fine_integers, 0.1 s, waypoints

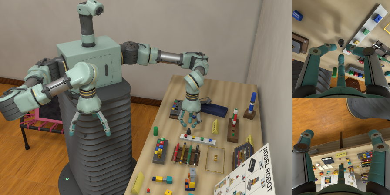R 425 -156 215, 0 0 -100, 0 100 0, 142, tips 0 -82 147, 71 41 147, -71 41 147. L 445 330 64, 0 0 -100, 97 26 0, 28, tips 0 22 146, 19 -11 146, -19 -11 147. Base. Camera 1360 -450 944, -73 43 -53, 50 87 1
42456,-15611,21508,-14,-31388,-6,14210,0,-8181,14669,7068,4080,14675,-7069,4079,14675,44538,33034,6362,-19093,-24894,1,2829,0,2207,14609,1911,-1138,14639,-1923,-1093,14673,0,0,0

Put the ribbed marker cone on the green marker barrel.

42474,-15584,21501,-15,-31395,-19,14210,0,-8180,14669,7068,4079,14675,-7068,4079,14675,44538,33107,4310,-19101,-24883,0,2782,0,2248,14620,1893,-1150,14653,-1928,-1107,14669,60,35,-7
